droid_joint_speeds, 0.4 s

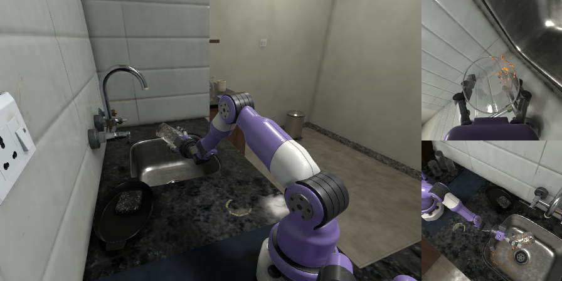R joints 33 59 89 -1 -55 129, 483 -306 98, 85 -53 -5, 30 56 -77, 62. Camera 39 317 442, 38 -82 -43, -91 -42 0

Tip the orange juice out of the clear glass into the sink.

[-0.04, -0.38, 0.25, 0.01, 0.50, -1.16, 0.37]
